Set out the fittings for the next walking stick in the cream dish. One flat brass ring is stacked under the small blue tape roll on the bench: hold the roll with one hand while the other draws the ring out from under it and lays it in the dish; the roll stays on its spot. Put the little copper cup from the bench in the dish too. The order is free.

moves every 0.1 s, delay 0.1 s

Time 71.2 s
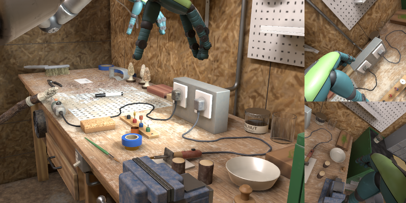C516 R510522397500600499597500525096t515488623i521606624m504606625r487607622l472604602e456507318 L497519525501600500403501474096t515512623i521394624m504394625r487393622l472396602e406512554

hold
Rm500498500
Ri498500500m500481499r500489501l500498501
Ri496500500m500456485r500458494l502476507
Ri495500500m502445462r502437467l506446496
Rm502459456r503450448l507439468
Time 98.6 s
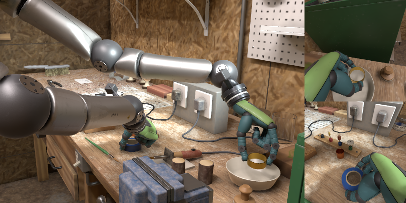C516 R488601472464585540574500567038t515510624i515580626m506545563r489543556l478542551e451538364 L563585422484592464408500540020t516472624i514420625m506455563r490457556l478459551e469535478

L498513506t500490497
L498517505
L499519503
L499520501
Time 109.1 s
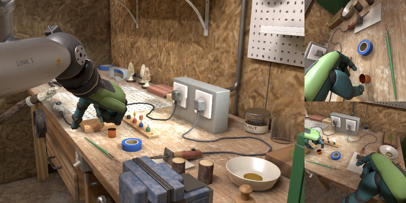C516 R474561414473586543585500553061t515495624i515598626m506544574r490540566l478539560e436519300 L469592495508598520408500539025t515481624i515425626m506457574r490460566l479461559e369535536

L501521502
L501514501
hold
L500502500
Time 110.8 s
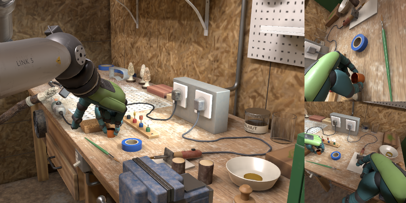C516 R474561413473586543585500553061t515495624i515598626m506544574r490540566l478539560e436519300 L469599495508598520408500539012t515474624i515437625m506457571r490460563l479461557e368537534

Lt501488498m500500497l500500498
Lm500500497r500500497l500500498
hold
L501493500t501488497m500500497r500499497l500499498
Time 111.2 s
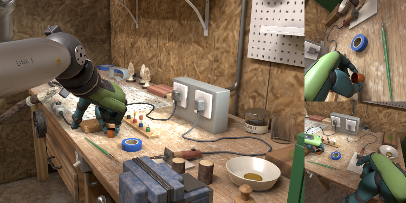C516 R474561413473586543585500553061t515495624i515598626m506544574r490540566l478539560e436519300 L469599495508598520408500539012t515474625i515437625m507456568r490460560l479461554e368537534

L503482498
L507470495m500500497l500499498
L512458493r499499498
L521458486
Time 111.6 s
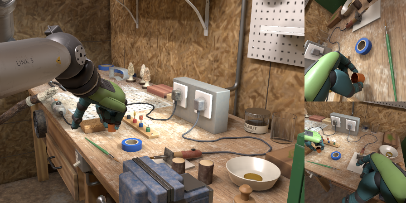C516 R474561413473586543585500553061t515495624i515598626m506544574r490540566l478539560e436519300 L470591494508598520408500539012t515474624i515437625m507456565r490459558l479460552e370536536

L531471478m500499498r500499499l500499499
L540484473
L545493470m500499499r500498499
L546498469
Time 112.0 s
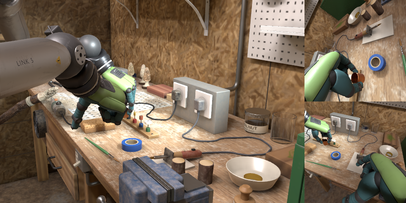C516 R474561414473586543585500553061t515495624i515598626m506544574r490540566l478539560e436519300 L486577484508598520408500539013t515474624i515437625m507455563r490458556l478458551e396544535

L546499469
L547499469
L547499469
L546499468
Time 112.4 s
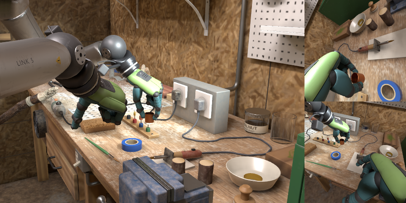C516 R474561414473586543585500553061t515495624i515598626m506544574r490540566l478539560e436519300 L506577471508598520408499539013t515474624i515437625m507455563r490457555l478458551e419553521

L545499469
L546499469
L546500469
L546500469
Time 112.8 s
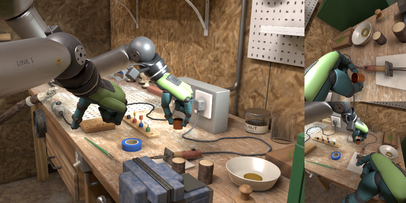C516 R474561414473586543585500553061t515495624i515598626m506544574r490540566l478539560e436519300 L526577457508598520408499539013t515474624i515437625m507455563r490457555l478458551e438554505

L545500469499500499500
L545500470
L545500470
L545503470
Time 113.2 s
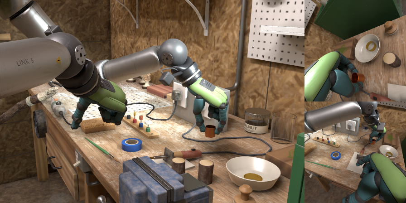C516 R474561413473586543585500553061t515495624i515598626m506544574r490540566l478539560e436519300 L546577444508598520408499539013t515474624i515437625m507455563r490457555l478458551e454549488

L545508470
L537513475
L526515482
L513513491
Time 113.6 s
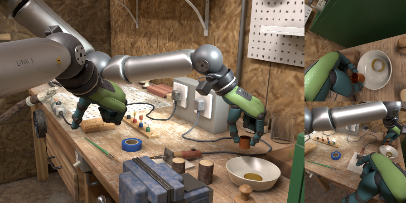C516 R474561413473586543585500553061t515495624i515598626m506544574r490540566l478539560e436519300 L564581432508598520408499539013t515474624i515437625m507455563r490457555l478458551e465540473

L505507498
hold
L500501501
hold
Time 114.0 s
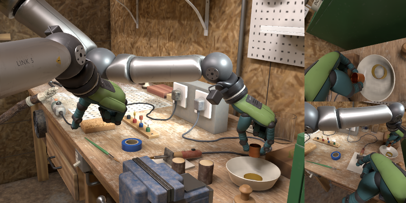C516 R474561414473586543585500553061t515495624i515598626m506544574r490540566l478539560e436519300 L566583431508598519408500539013t515474624i515437625m507455563r490457555l478458551e466540471

L499504501
L497509504
L496515505
L497518504
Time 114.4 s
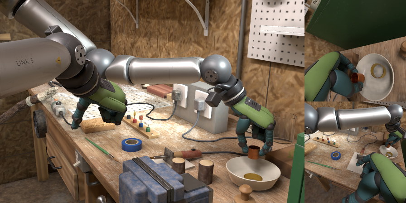C516 R474561413473586543585500553061t515495624i515598626m506544574r490540566l478539560e436519300 L565586432508598519408500539013t515474624i515437625m507455563r490457555l478458551e464541472

L498520502
L499520500
L500517500
L500511500
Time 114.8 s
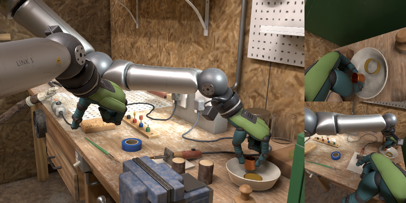C516 R474561413473586543585500553061t515495624i515598626m506544574r490540566l478539560e436519300 L565595432508598519408500539013t515474624i515437625m507455563r490457555l478458551e463543471

L500506499t500494499i501506499
L500503499t500499500i500501500
L500501500t500501500i500499500
Lt500502500i500499500
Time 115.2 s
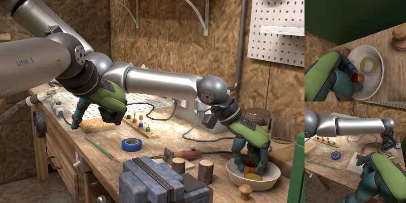C516 R474561413473586543585500553061t515495624i515598626m506544574r490540566l478539560e436519300 L565597432508598519408500539015t515475625i515435626m507455563r490457555l478458551e463543471

Lt500502500i500498500
Lt500503500i500497500
Lt500506500i500491500m500501504r500502504l500501503
Lt500504500i500493500m500501506
Lt500502500m500500506r500502507l501502506
Lm500500506r500500504l501501503
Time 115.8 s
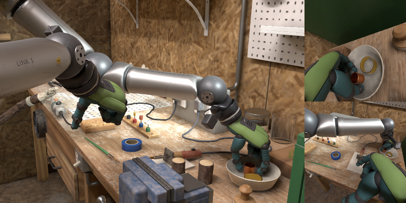C516 R474561413473586543585500553061t515495624i515598626m506544574r490540566l478539560e436519300 L565597432508598519408500539024t515481625i515427626m507456567r490459559l478459553e463543471

L500495500m500500506r500500504
L500486500r500500502l500500502
L499475500t500504500i500496500r500500502
L497465501t500509500i500490500r500500502
